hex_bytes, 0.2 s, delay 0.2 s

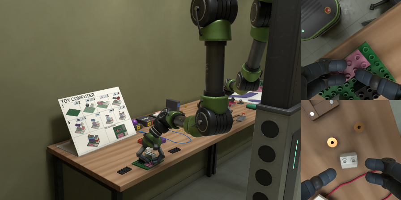R 486 629 1962, 3 100 -7, 41 -7 -91, 42, tips 0 -30 130, 12 29 131, -12 29 131. L 15 660 1334, -3 100 1, -99 -3 -13, 11, tips 0 15 127, 12 -14 130, -12 -14 128. Base. Camera 672, 1 26 97, 100 -2 0

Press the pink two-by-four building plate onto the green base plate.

8047FD8838027FB80EAB58008008008008008008008008007E48137A1800800800FFF8008288088007E38078007DD7FC800800800
